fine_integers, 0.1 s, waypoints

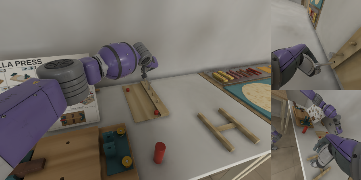R 443 -301 202, 0 0 -100, 26 97 0, 36, tips 15 21 124, 24 72 126, 6 72 125, -10 40 66. L 799 124 123, 51 45 -73, -66 75 0, 8, tips 16 -30 124, 16 -61 125, 7 -44 64, -10 -42 57. Base. Camera 179 21 446, 78 20 -59, 25 -97 0
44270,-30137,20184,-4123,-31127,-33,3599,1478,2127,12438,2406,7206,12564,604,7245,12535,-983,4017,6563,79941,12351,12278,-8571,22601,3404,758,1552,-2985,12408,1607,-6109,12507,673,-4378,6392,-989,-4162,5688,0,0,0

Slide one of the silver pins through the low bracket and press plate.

44194,-30059,20261,-4125,-31135,-17,3647,1448,2108,12462,2402,7201,12566,606,7240,12538,-981,4017,6572,74974,13856,14802,-9161,24245,2788,0,1675,-4591,11956,1792,-4620,11986,673,-4477,6228,-988,-4209,5642,-1,-7,-2
